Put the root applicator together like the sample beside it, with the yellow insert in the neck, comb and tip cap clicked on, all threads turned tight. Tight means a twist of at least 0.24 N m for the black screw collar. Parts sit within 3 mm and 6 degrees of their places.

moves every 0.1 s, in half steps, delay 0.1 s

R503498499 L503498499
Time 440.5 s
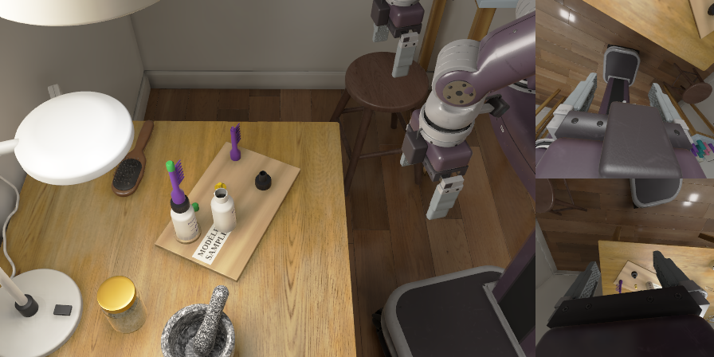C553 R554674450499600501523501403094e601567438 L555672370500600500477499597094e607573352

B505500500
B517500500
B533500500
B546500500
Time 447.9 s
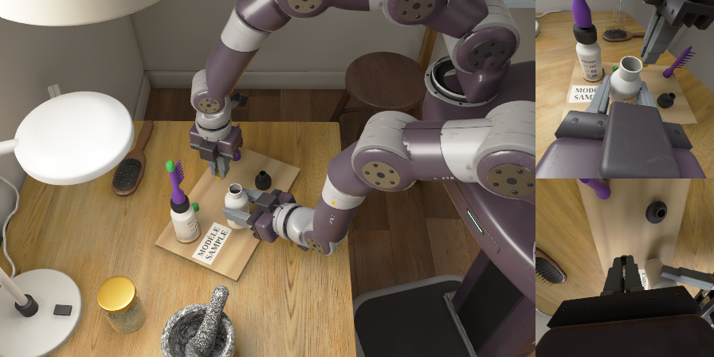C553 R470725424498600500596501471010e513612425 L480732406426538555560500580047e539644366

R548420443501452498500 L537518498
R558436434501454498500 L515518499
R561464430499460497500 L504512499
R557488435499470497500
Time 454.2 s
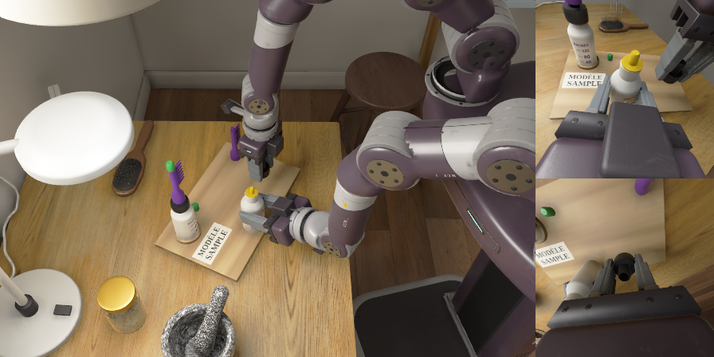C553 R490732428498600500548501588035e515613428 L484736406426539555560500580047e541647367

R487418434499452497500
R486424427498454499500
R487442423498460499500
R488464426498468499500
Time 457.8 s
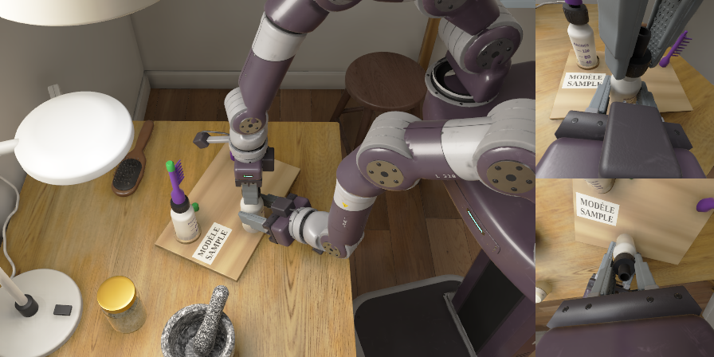C553 R486722405499600500503500600035e520605413 L484736406426539555560500580047e541647367

R501500498
hold
hold
hold
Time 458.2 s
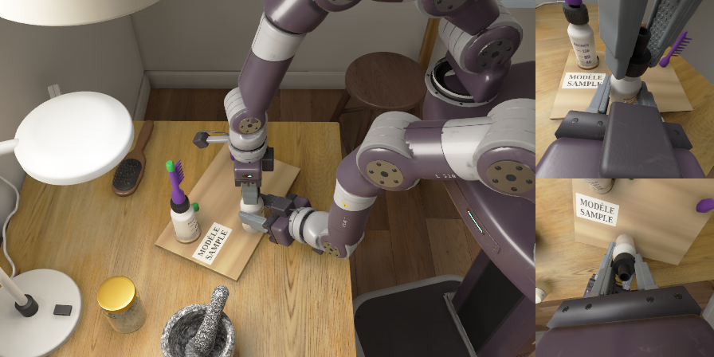C553 R486722405499600500503500600035e520605413 L484736406426539555560500580047e541647367

R503504499
R503510499500506500500
R503508499500542500500
R503502499500584500500
R503500499500604500500
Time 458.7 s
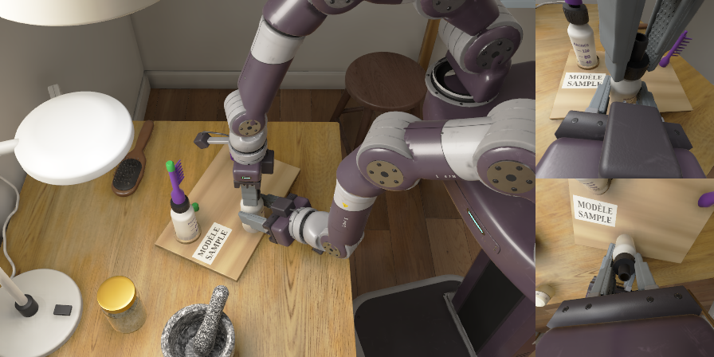C553 R486723405499600500524501597035e519606413 L484736406426539555560500580047e541647367

R500500500500606500500
R502500501500606500500
R502502501502608501500
R503502499502608501500
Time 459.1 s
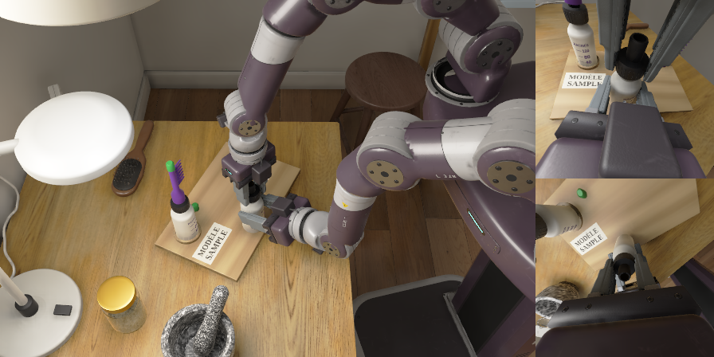C553 R486723405499600499586501551035e519606413 L484736406426539555560500580047e541647367

R502502501502602501500
R502500501500578500500
R502500501500550500500
R502500501500538500500
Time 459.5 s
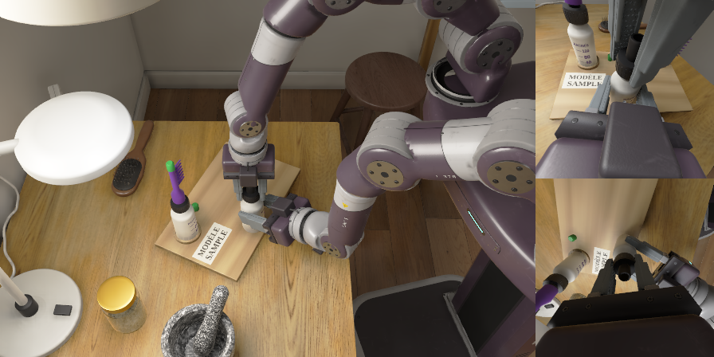C553 R485724405499600500599501490035e519606413 L484736406426539555560500580047e541647367

R502500501502536501500
R502500501502536501500
R503500499500540500500
R502500501500564500500
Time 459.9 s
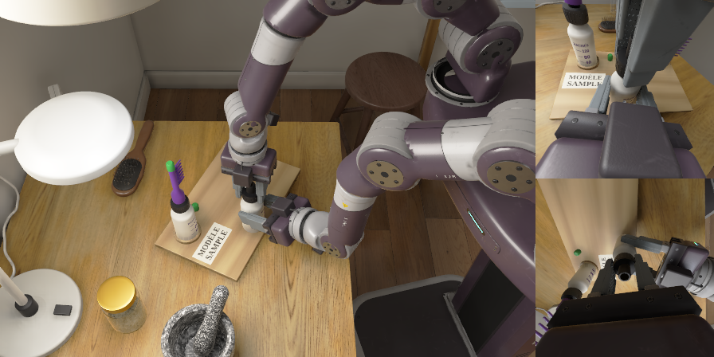C553 R485724405499600500593501463035e519606412 L484736406426539555560500580047e541647367

R502500501501590498500
R502500501501604498500
R503500499500606500500
R504502499500606500500
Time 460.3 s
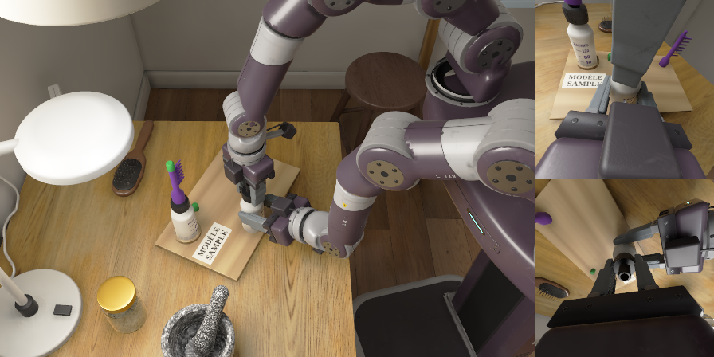C553 R485724405499600500551500414035e519606413 L484736406426539555560500580047e541647367

R504500499500606500500
R503500499501608498500
R503500499501606498500
R504500499500606500500
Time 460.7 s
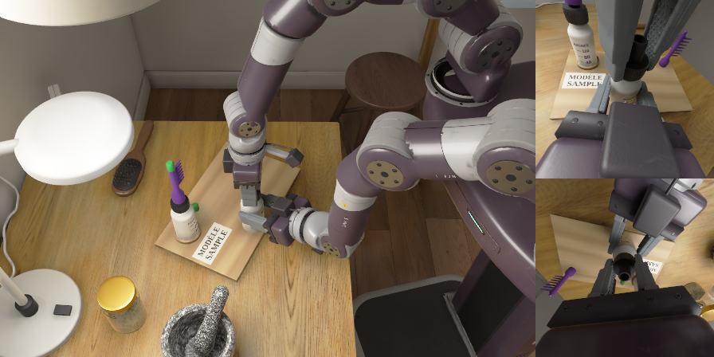C553 R485724405500600501474500403035e519607412 L484736406426539555560500580047e541647367

R504502499500606500500
R504500499500606500500
R503500499500606500500
R503500499500606500500
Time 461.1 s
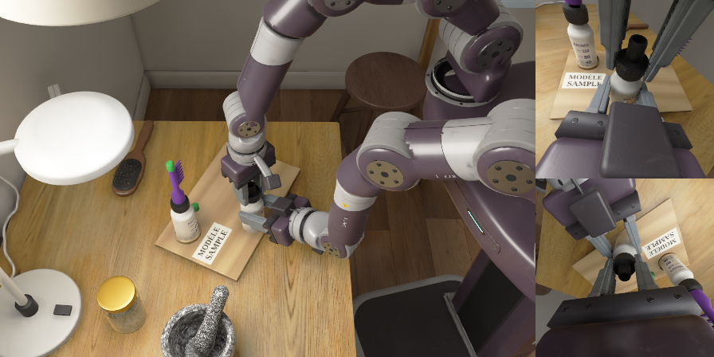C553 R485724406500600500419500441035e519607413 L484736406426539555560500580047e541647367

R503500499500606500500
R503500499500606500500
R503500499500606500500
R503500499500608500500
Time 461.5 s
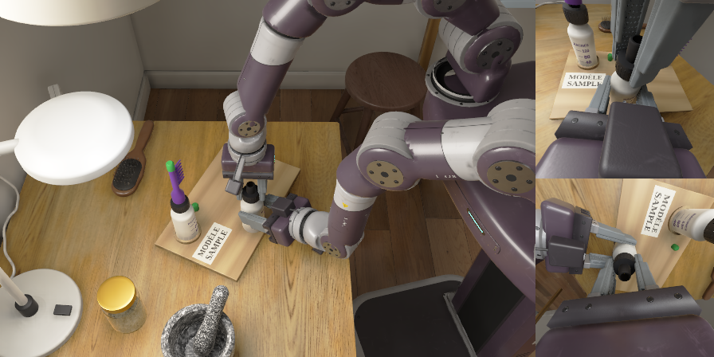C553 R485724406500600500403500526035e519607413 L484736406426539555560500580047e541647367

R503500499500602500500
R503500499500584500500
R503502499500562500511
R503500499500534500500
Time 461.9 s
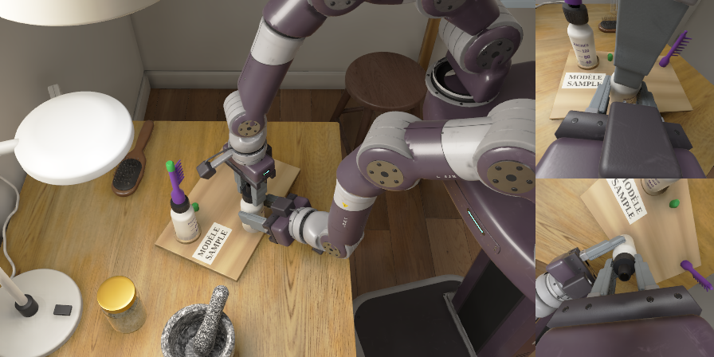C553 R486724406500600499441500581035e519607413 L484736406426539555560500580047e541647367

R503500499500504500500
R501498498499456502500
R501498498499414502500
R503498499500392500500
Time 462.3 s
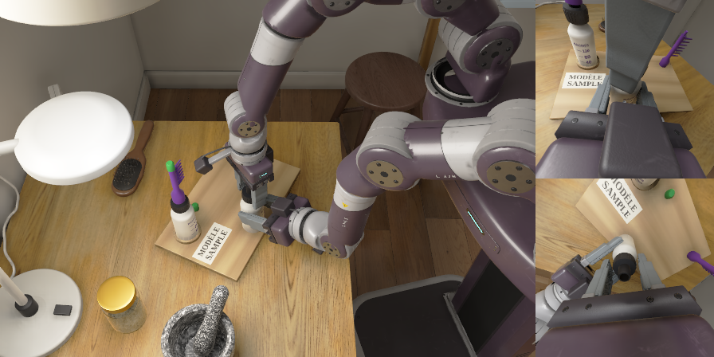C553 R486724406499600499432500573046e519607413 L484736406426539555560500580047e541647367

R503498499500388500500
R501498498500390500500
R500498500500392500500
R500498500500390500500
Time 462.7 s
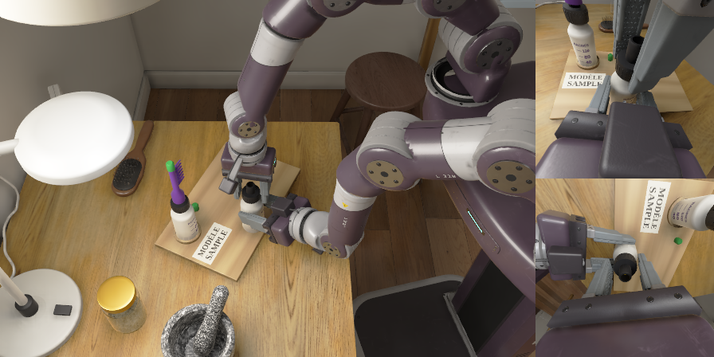C553 R486724406500600500400500510046e519607413 L484736406426539555560500580047e541647367

R503498499500390500500
R503498499500390500500
R503498499500390500500
R501498498500390500500
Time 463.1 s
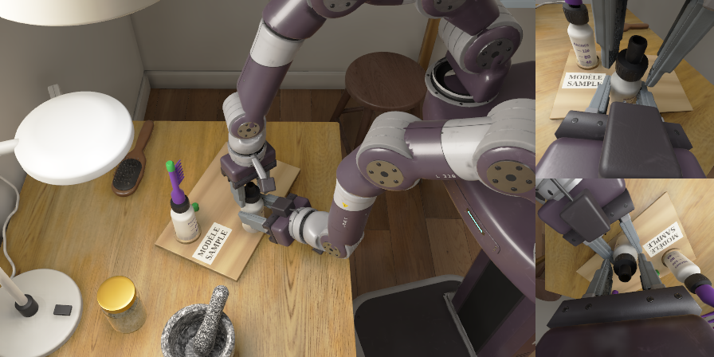C553 R485724406500600500424500435046e519607413 L484736406426539555560500580047e541647367

R501498498500392500500
R503498499500390500500
R503498499500390500500
R503498499500388500500
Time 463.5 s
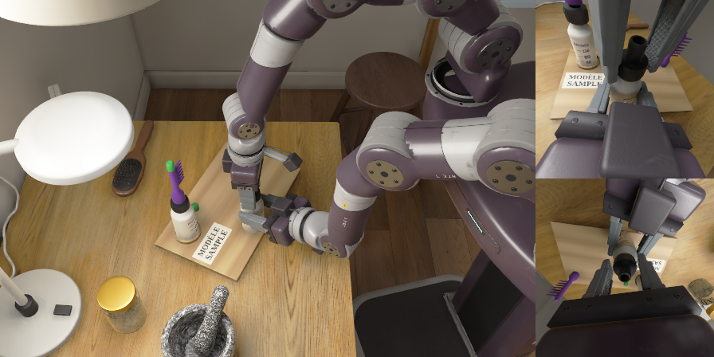C553 R485725406500600501495501400046e519607412 L484736406426539555560500580047e541647367

R503496499500392500500
R503496499500390500500
R503498499500394500500
R503498499500412500500
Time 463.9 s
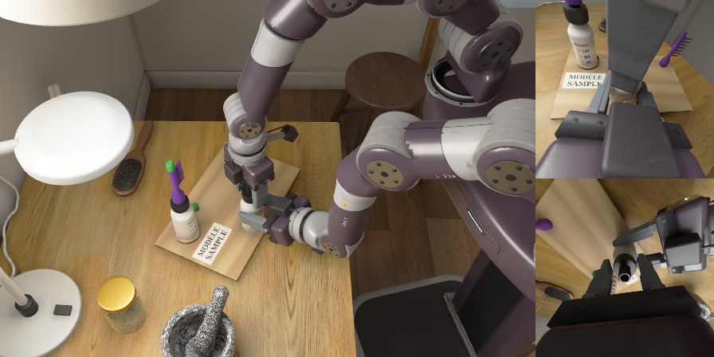C553 R485724405499600501570501428046e520607412 L484736406426539555560500580047e541647367

R503498499500438500477
R501498498500466500500
hold
hold
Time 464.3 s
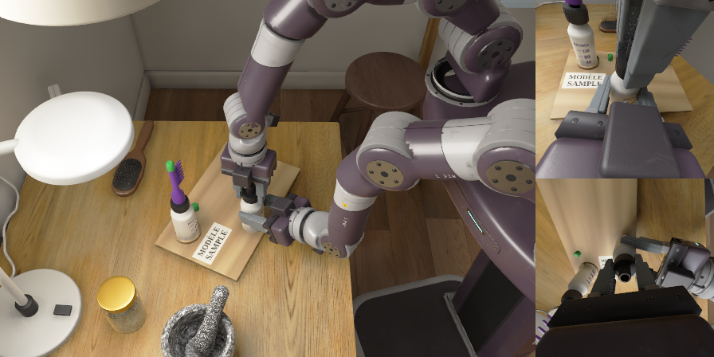C553 R485724405500600500595501470036e520607412 L484736406426539555560500580047e541647367

hold
hold
hold
R503498499499546502500
R503498499499590502500
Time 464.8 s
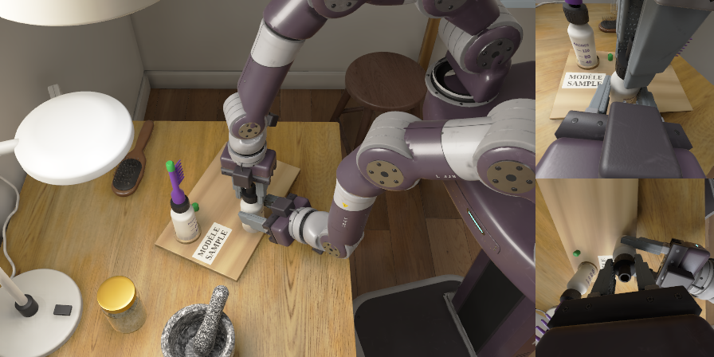C553 R485724405499600500591501458035e520607412 L484736406426539555560500580047e541647367

R501500498500608500500
R501500498500610500500
R502498501500610500500
R502498501500612500500
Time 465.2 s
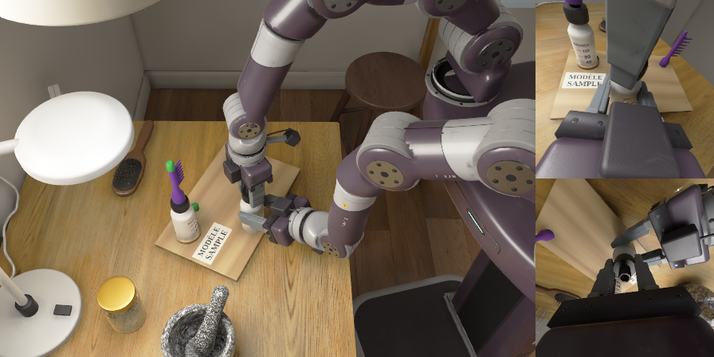C553 R485724405500600500542500409035e520607412 L484736406426539555560500580047e541647367

R502500501500608500500
R503498499502610501500
R503498499502612501500
R503500499500610500500
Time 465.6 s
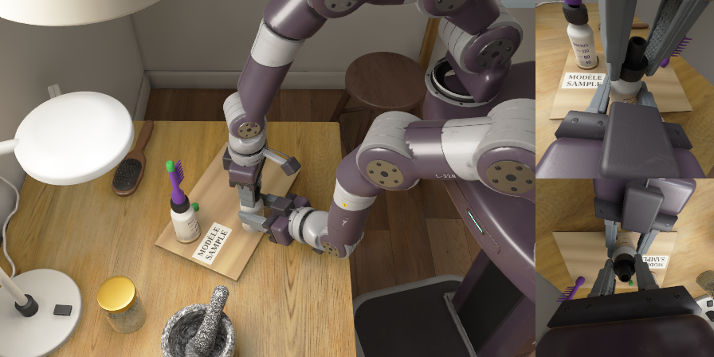C553 R485724405500600500463500407035e520607413 L484736406426539555560500580047e541647367

R502498501500608500500
R502498501501610498500
R503498499501610498500
R504500499500610500500
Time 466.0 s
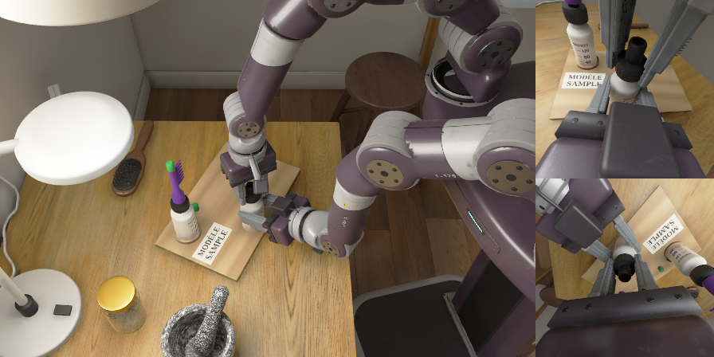C553 R485725406500600500404500473035e520608413 L484736406427540555560500580047e541647367

R504500499500610500500
R504498499501608498500
R503498499501610498500
R503498499501606498500
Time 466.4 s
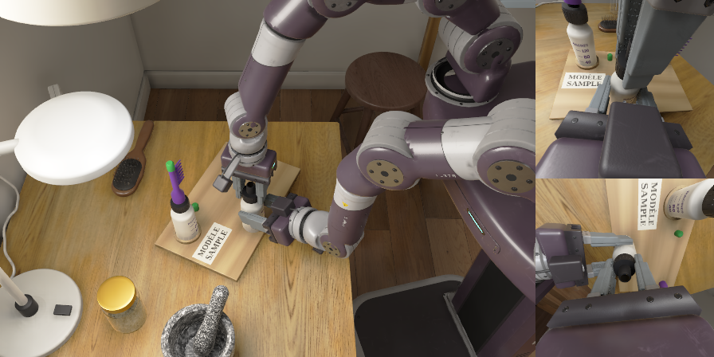C553 R485725406499600500409499542035e520607413 L484736406427540555560500580047e541647368

R503498499500588500500
R504498499500564500511
R504498499500536500500
R503498499498504499500
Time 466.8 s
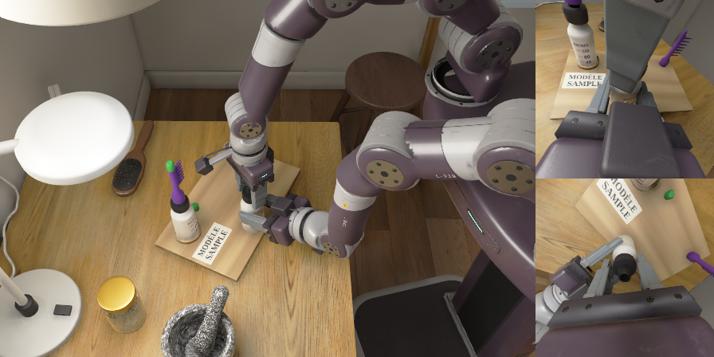C553 R486725406499600500447500585046e520607413 L484736406426539555560500580047e541647367

R501498498500456500500
R501498498500414500500
R503498499500394500500
R502498501500388500500
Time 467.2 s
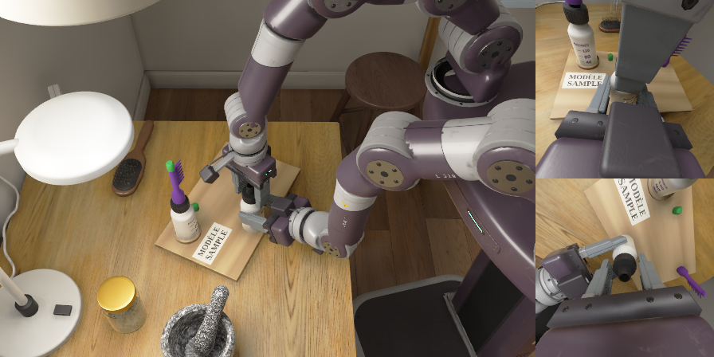C553 R486725405500600499413500549046e520608413 L484736406426539555560500580047e541647367

R502498501500390500500
R501498498500392500500
R501498498500390500500
R501498498500388500500
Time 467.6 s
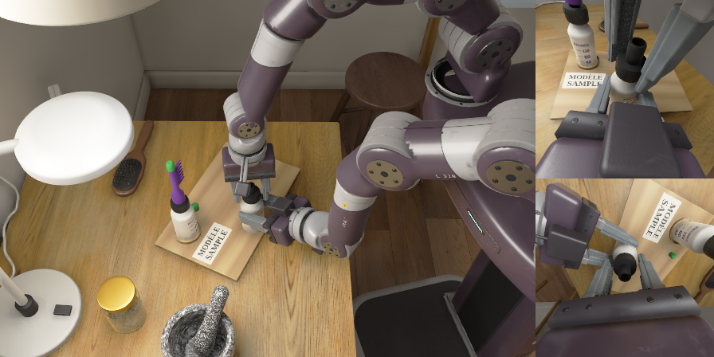C553 R485725406500600500402500480046e520608413 L484736406426539555560500580047e541647367

R503498499500390500500
R503498499500390500500
R503498499500390500500
R501498498500390500500
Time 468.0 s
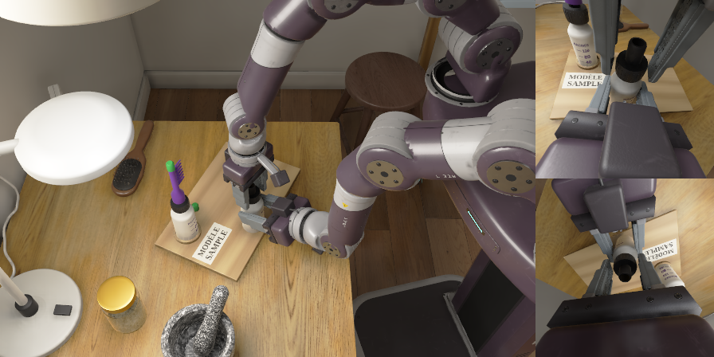C553 R485725406500600500457500410046e520608413 L484736406426539555560500580047e541647367

R501498498500390500500
R503498499500390500500
R503498499500390500500
R503498499500390500500
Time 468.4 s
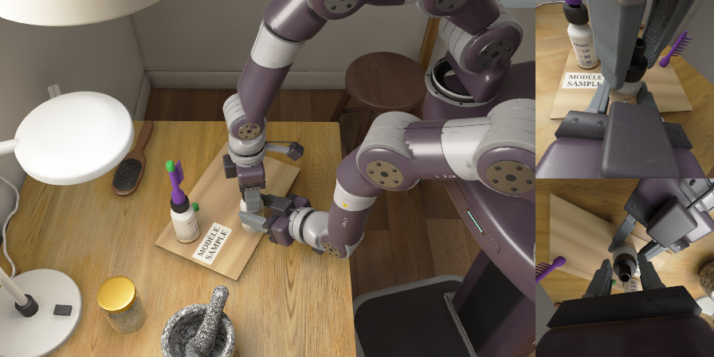C553 R485725405500600500526501403046e520608413 L484736406426539555560500580047e541647367

R503498499500390500500
R503498499500394500500
R503498499500414500500
R503498499500436500477
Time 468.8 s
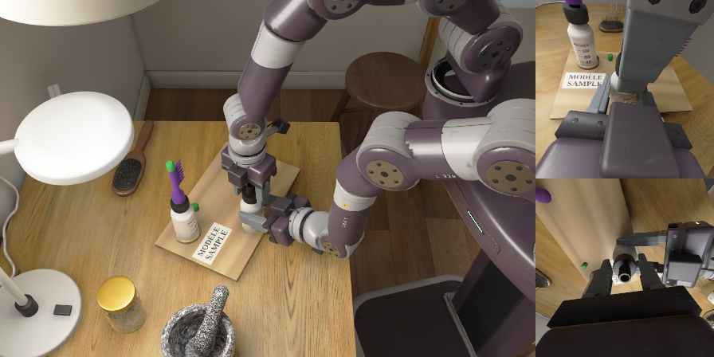C553 R485725405500600500590501456046e520608412 L484736406426539555560500580047e541647367

R503496499500466500500
R501496498500496500500
R503498499500542500500
R501498498500582500500
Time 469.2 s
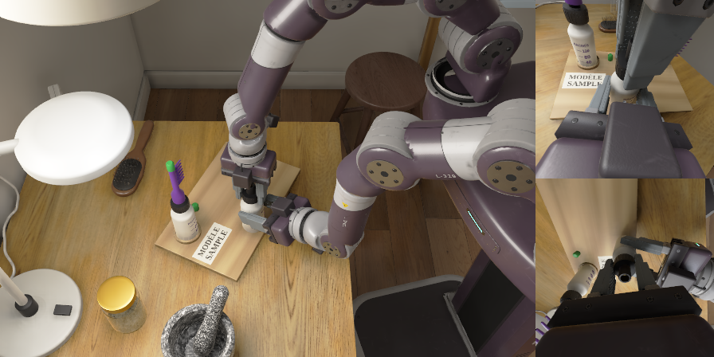C553 R485725405500600500594500465036e520608412 L484736406426539555560500580047e541647367

R503498499500600500500
R503498499500604500500
R502498501502602501500
R502498501502602501500
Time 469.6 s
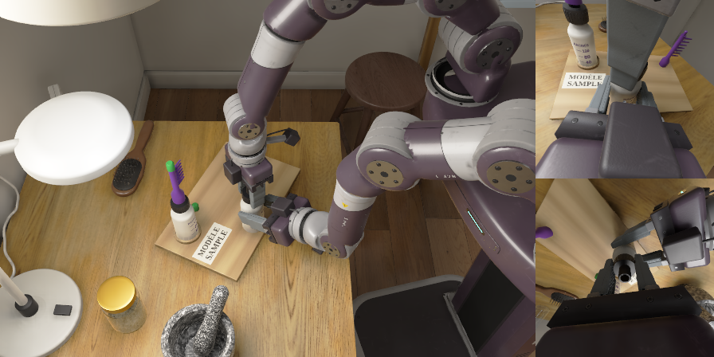C553 R485725405500600500547500412036e520608413 L484736406426539555560500580047e541647367

R503498499500602500500
R503498499500604500500
R502498501500604500500
R502498501502602501500
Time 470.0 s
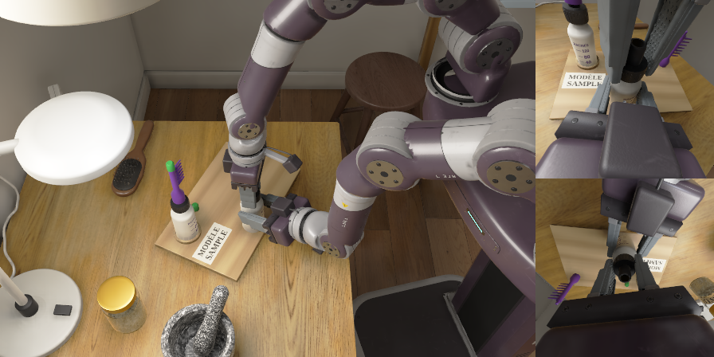C553 R485725405500600500473500404036e520608413 L484736406426539555560500580047e541647367

R502498501503604499500
R503498499501602498500
R503498499500602500500
R504498499500602500500
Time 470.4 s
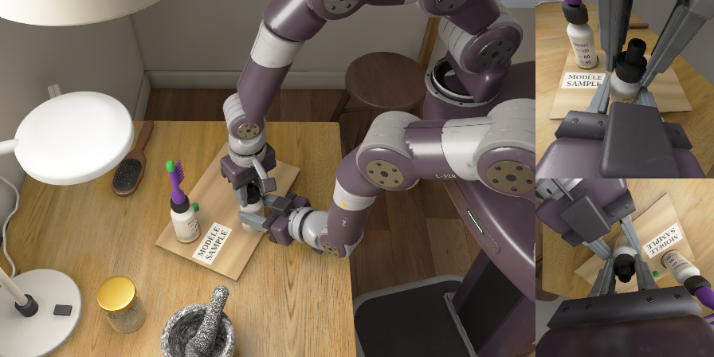C553 R485725405500600500414500449036e520608413 L484736406427540555560500580047e541647367

R504498499501604498500
R503498499501600498500
R503498499501586498500
R504498499501568498500
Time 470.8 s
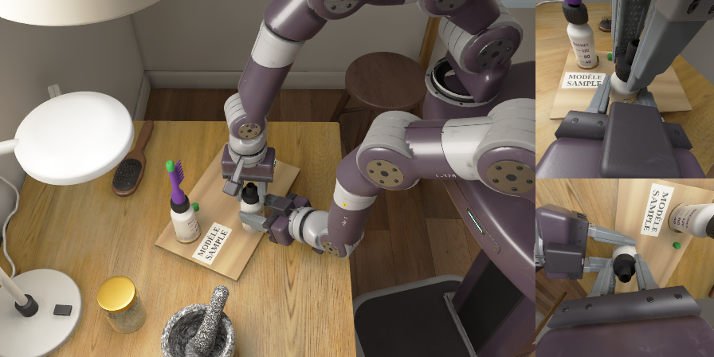C553 R485725405499600500404499526036e520608413 L484736406427540555560500580047e541647367

R504498499500550500500
R503498499500534500500
R502498501501520498500
R503498499500498500500 L503498499500498500500
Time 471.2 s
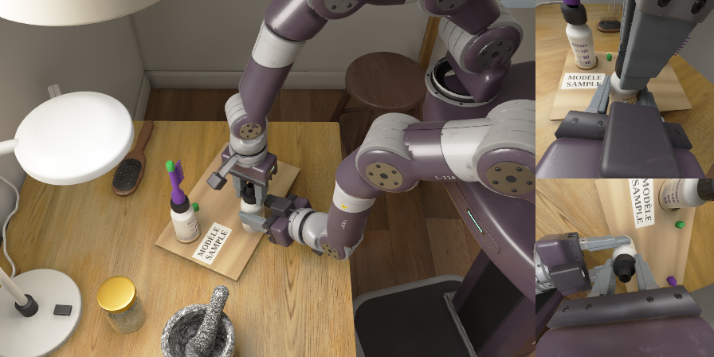C553 R485725405499600499413499549036e520608413 L484736406427539557561500579047e540647367

hold
hold
L503498499500502500500
L503498499500504500500
hold
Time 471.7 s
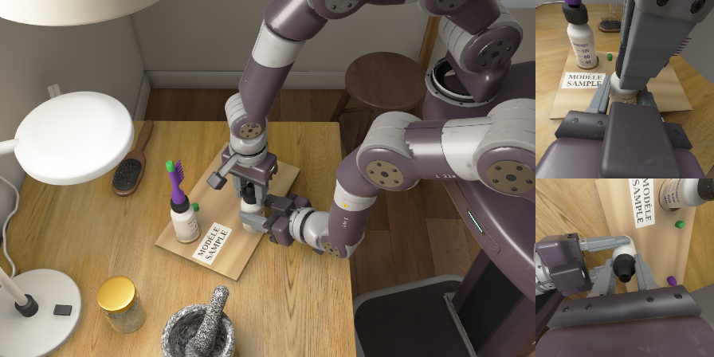C553 R486725405499600499412499548036e520608413 L484736406426539555560500580046e541647367

R503498499500506500500
R503498499500516500500
R503498499500516500500
R501498498500512500500 L501498498
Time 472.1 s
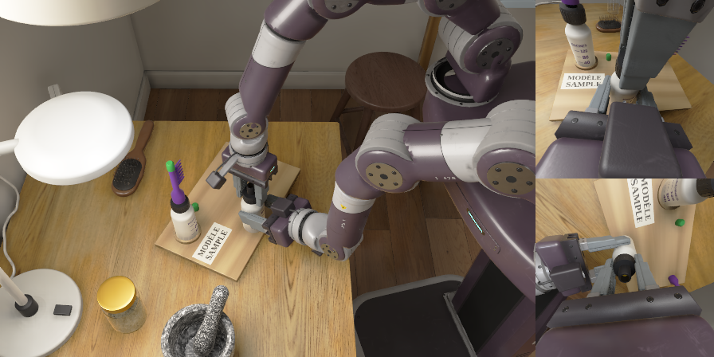C553 R486725405499600499414499551036e520608413 L484736406428539558563500578047e540647366

hold
hold
R502498501500504500510
hold
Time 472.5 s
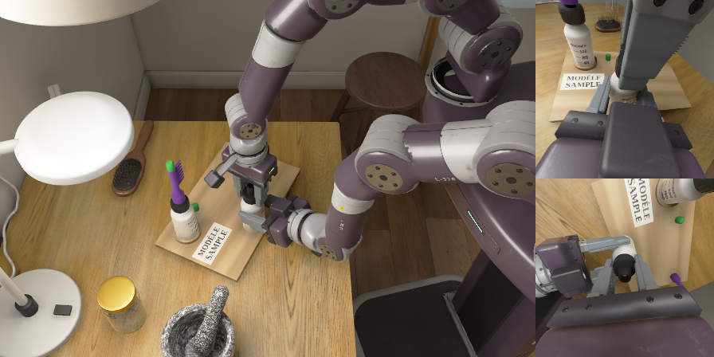C553 R486725405499600499416500554036e520608413 L484736406429539558563500578047e540647366

hold
hold
R501496498
R501474498
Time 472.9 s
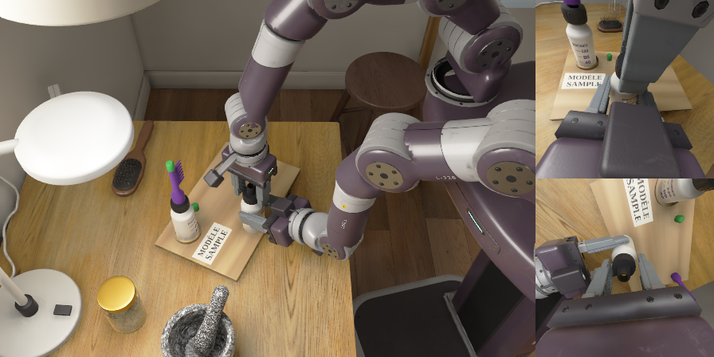C553 R486725406499600499417500555046e520608413 L484736406427539556561500579047e540647367

R503444499
R497432516
R487436538500498500496
R478470562500496500500
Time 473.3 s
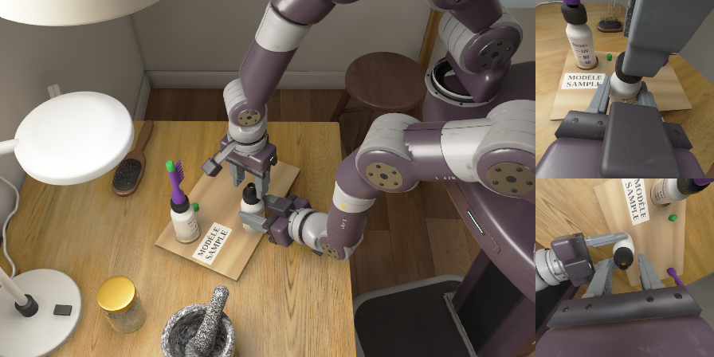C553 R485716407499600499417499555046e523601415 L484736406427539557562500579047e540647367

R473510582500494500496
R469538587501494498500
R470548585501492498497
R474554580502492501500
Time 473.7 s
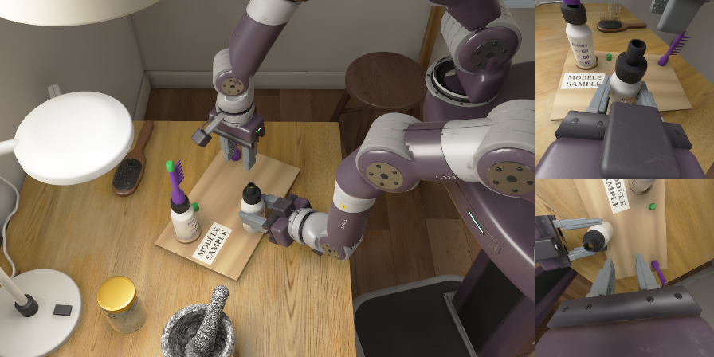C553 R478717425500600499414501552035e519606427 L484736406427539557562500579047e540647367

R474560578501494503500
R477562570501494503500
R480560561502494501500
R485550541
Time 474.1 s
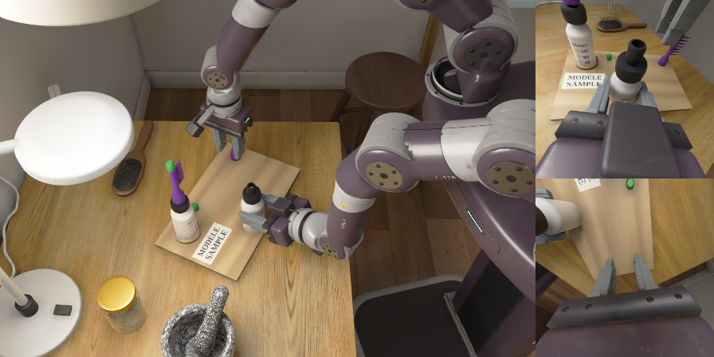C553 R473728439500600499412500548035e514615435 L484736406427539557561500579047e540647367

R493538521501498503497
R500520506501500503497
hold
hold
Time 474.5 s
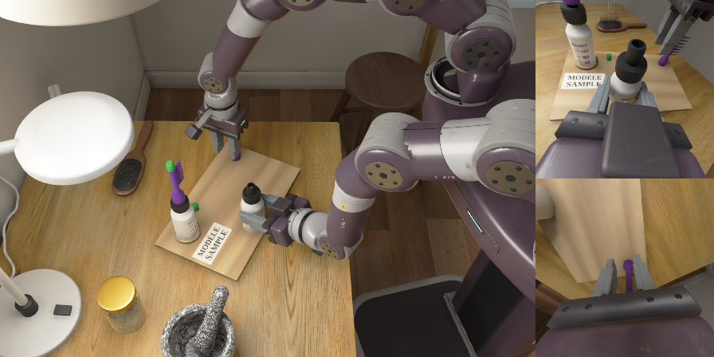C553 R471737445500600499411500546032e511624439 L484736406427539557562500579047e540647367

hold
hold
R512508521502496501500
R519518541502494501500
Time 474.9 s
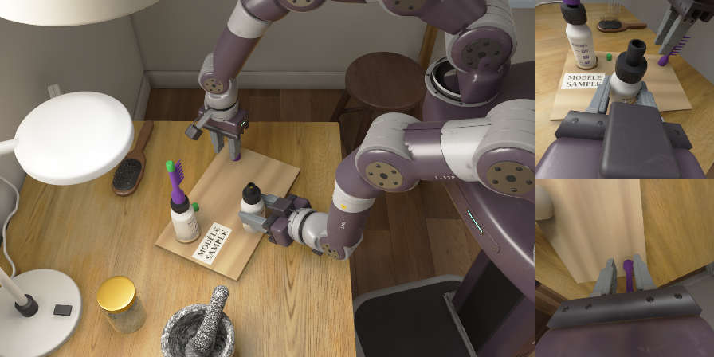C553 R472738447499600500411500545032e512624440 L484736406427539557562500579047e540647367

R520524539
R515522524
R509512512
hold
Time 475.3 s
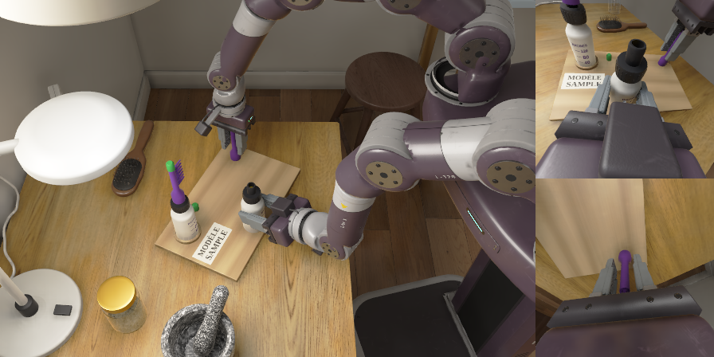C553 R475742453499600500410499544032e512627444 L484736406427539557562500579047e540647367

R503498499
R503498499500500500469
hold
hold
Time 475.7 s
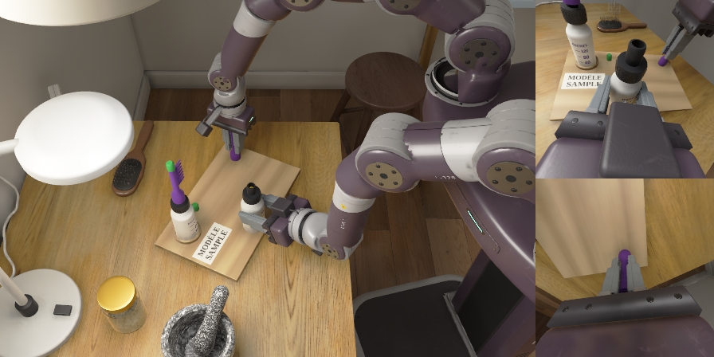C553 R475742453500600500410500544012e512627444 L484736406427539557561500579047e540647367

hold
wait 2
R503468499
R503438492502498501500
R510422467500492500500
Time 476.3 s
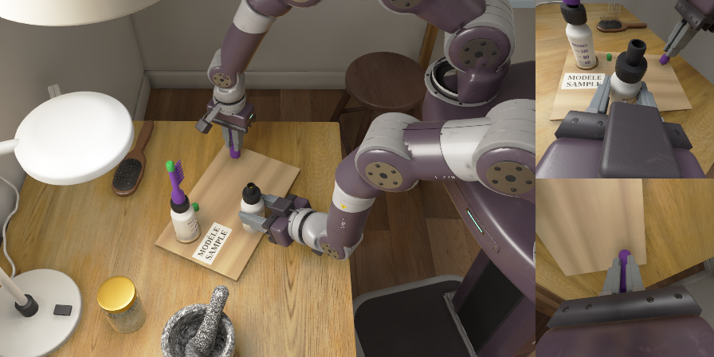C553 R475738453499600500410499544012e512625444 L484736406427539557562500579047e540647367

R515420440501488498500
R519422424501484498500
R521426416500482500500
R523432411498478499500
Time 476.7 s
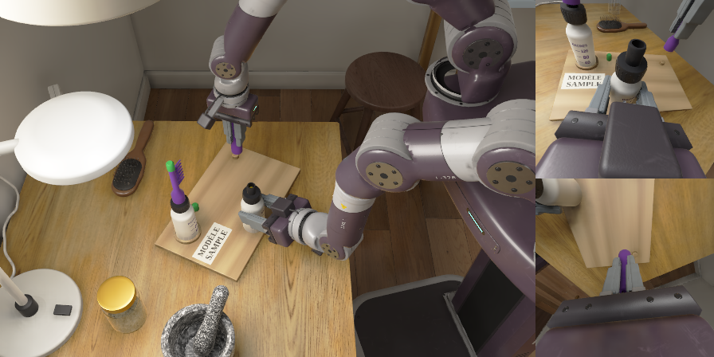C553 R477722441499600501406498535012e517610436 L484736406427539557561500579047e540647367

R523436411499478497500
R522440408499478497500
R525442405498480499500
R524454409498482499500
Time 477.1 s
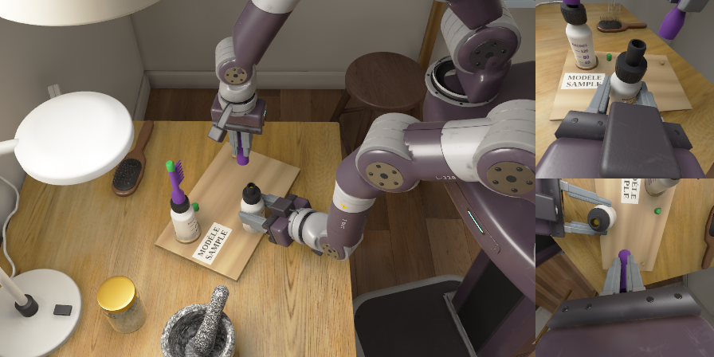C553 R482709422499600501402499520012e524598425 L484736406427539557561500579047e540647367

R522466414498486499500
R515490440498490499500
R510508465
R505510485500498500500
